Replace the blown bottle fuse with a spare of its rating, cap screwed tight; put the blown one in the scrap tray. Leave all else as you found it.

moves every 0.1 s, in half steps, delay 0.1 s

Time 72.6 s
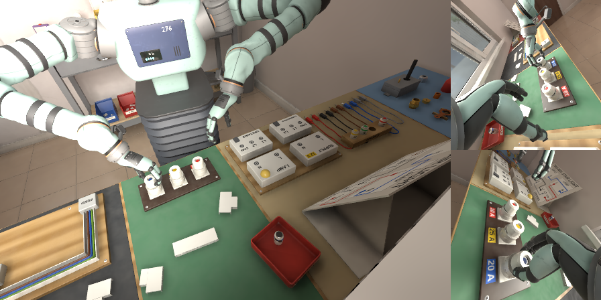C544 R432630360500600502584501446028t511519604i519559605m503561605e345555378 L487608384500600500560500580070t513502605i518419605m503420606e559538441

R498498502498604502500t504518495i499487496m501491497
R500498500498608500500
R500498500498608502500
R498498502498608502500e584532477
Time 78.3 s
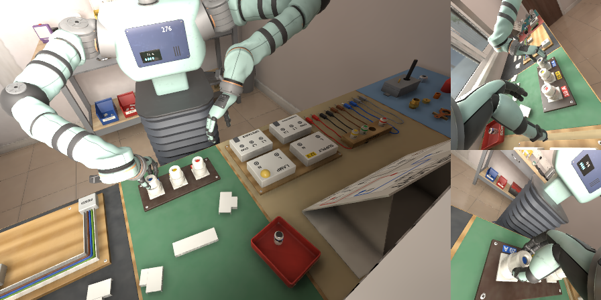C544 R432630359499600500537500593029t511518604i518558605m503559605e367562371 L487608384500600500560501580070t513502605i518419605m503420606e559538441

R497498504500602498500e418488517
R499498504500604500500
R500496502500604500500
R498498502498600500500
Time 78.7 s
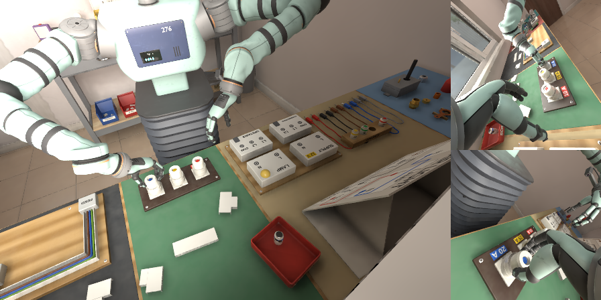C544 R432630360499600501592501539029t511518604i518558605m503560605e351558375 L487608384500600500560501580070t513502605i518419605m503420606e559538441

R497498504498582498500e480444507
R497496504498562498500e509432498
R497498504500554500500
R499498506502554500500e493498503
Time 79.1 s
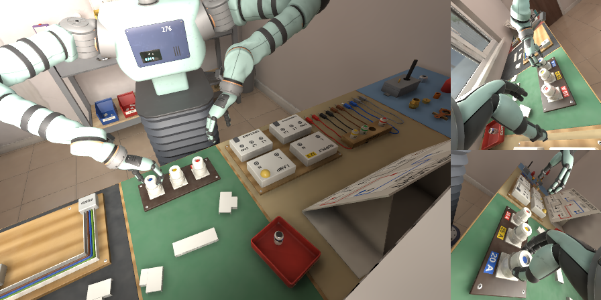C544 R432631360500600500599500487029t512519604i518559605m503560605e351545376 L487608384500600500560501580070t513502605i518419605m503420606e559538441

R499498508502564500500e461568515
R497498504498576502500t505519495e467586516
R498496502496562499500
R498496502496530499500
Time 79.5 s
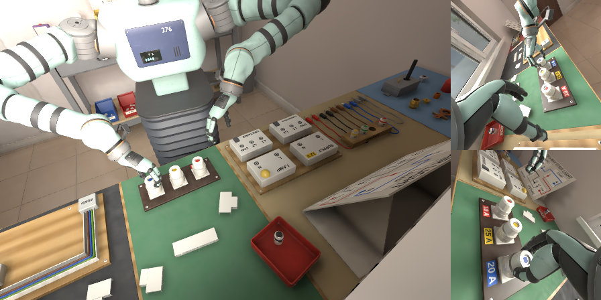C544 R432631360500600501584501446029t512519604i518559605m503561605e345558379 L487608384500600500560500580070t513502605i518419605m503420606e559538441

hold
hold
R497496504500504500500
R497496504500524500500t506529490i499478493m501487496
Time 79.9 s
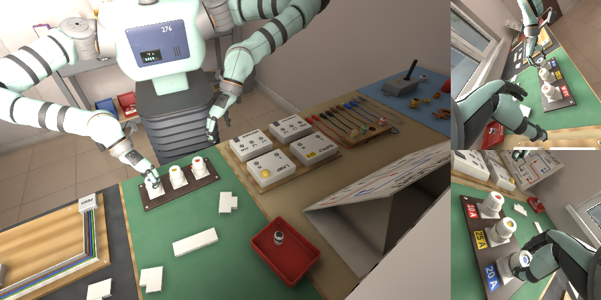C544 R432631360501600501579500439029t512519604i518559605m503561605e345559379 L487608384500600500560500580070t513502605i518419605m503420606e559538441

R500496502500546502500t507537483i499472489m501484494
R500496502498558502500t507538482
R498496502498560502500t508539481i499471488m500482493
R496496501498562502500
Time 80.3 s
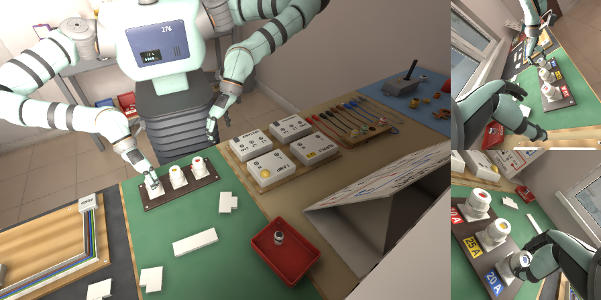C544 R433631360501600501554500416028t510520604i516559605m504561605e349565377 L487608384500600500560501580070t513502605i518419605m503420606e559538441

R496496501500562502500t511539481i501471488e543518486
R494496501500562502500
R494496501498558502500
R494496501498536502500t516539481
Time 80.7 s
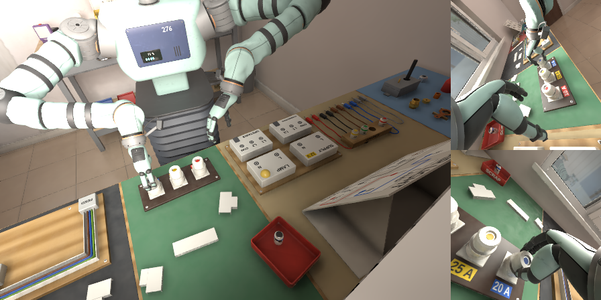C544 R433631359501600501513501401026t504520603i519557605m502560605e358569375 L487608384500600500560501580070t513502605i518419605m503420606e559538441

Rt519539481
R489496502500506502500t522539481
hold
Rt523540480
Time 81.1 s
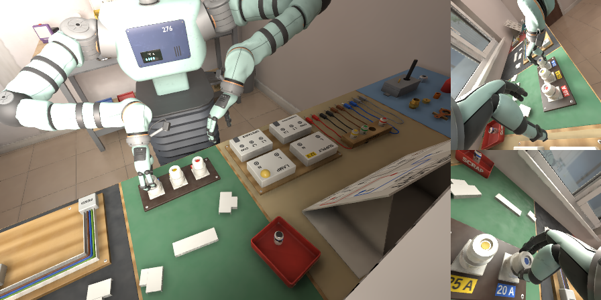C544 R434631359501600500503500400026t502520603i520556605m503561605e359569375 L487608384499600500560501580070t513502605i518419605m503420606e559538441

Rt519532488i497480492m501486495
R489494502t507511498i499493498m500495499
Rt499500500i500501500m500501500
Rt500499500i500501500
R492492501t500498500i499501500m500501500
Rt500498500i499500500m500502500
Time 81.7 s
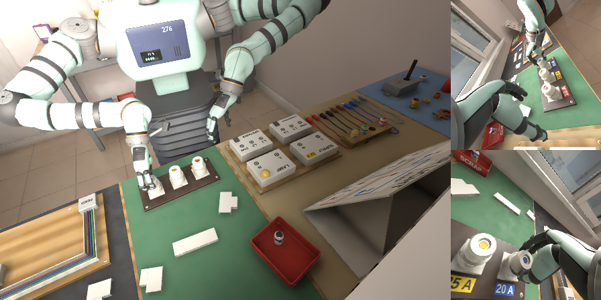C544 R433630359501600501502501400030t501519603i521560606m503563606e359569375 L487608384500600500560501580070t513502605i518419605m503420606e559538441

R498490502t502493500i499503500m500505500
R500466502t506489500i498510499m500510499
R499438504t508486501i498517499m500514500
R496416509t508485501i498518499m500517500e498440491
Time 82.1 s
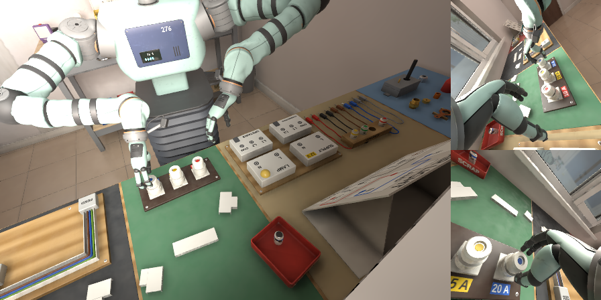C544 R432623359501600500501500400049t506509604i519569605m503572605e359565374 L487608384500600500560500580070t513502605i518419605m503420606e559538441

R490406521t505484501i499517500m500518500
R476416542500500502500t503485499i499513499
R462432562t502490498
R462452562
